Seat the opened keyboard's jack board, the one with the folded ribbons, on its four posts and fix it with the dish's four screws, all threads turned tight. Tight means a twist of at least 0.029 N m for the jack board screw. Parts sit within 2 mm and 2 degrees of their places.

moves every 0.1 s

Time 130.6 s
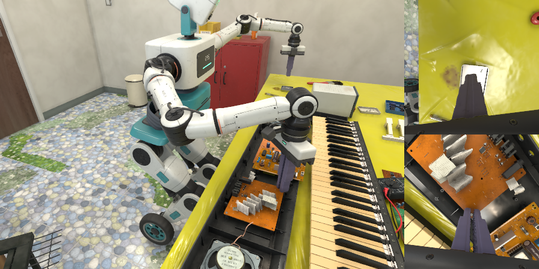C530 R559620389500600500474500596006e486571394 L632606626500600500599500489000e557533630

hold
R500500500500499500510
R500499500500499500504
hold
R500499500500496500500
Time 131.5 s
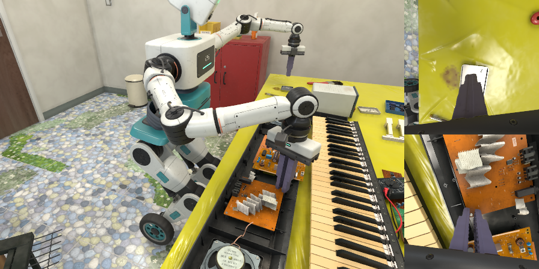C530 R559620389499600500434499575009e486570394 L632606626500600500599500489000e557533630

R501500500501447499500
R500500500500446500500
R500500500499446500500
R500500500500446499500
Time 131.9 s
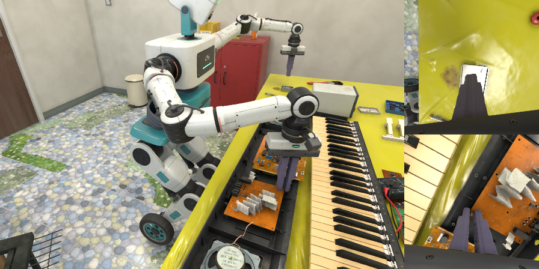C530 R559620389499600500400499493009e486569394 L632606626500600500599500489000e557533630

R500500500500446499500
R500499500500447500500
R500499500500447500500
R500500500500446500500
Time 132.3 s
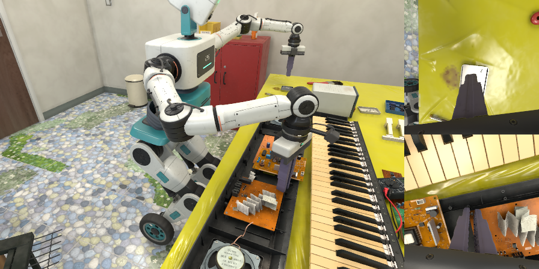C530 R559620389500600500437500422009e486568393 L632606626500600500599500489000e557533630

R500501500500446500500
R500500500500446500500
R500500500501446500500
R500500500501447500500
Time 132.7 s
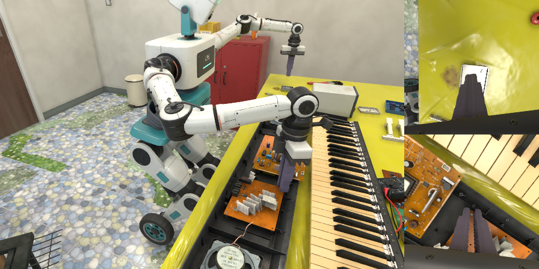C530 R559620389499600500515500401009e486567393 L632606626500600500599500489000e557533630

R500500500500447499500
R499500500500446499500
R500500500500446500500
R501500500500446500500
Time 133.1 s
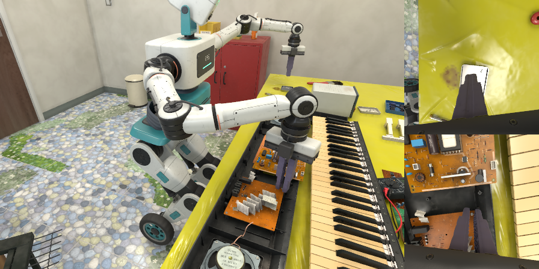C530 R559620389500600500582500443009e485566393 L632606626500600500599500489000e557533630

R500500500500446500500
R499500500500447500500
R500500500500447500500
R501500500500446500500
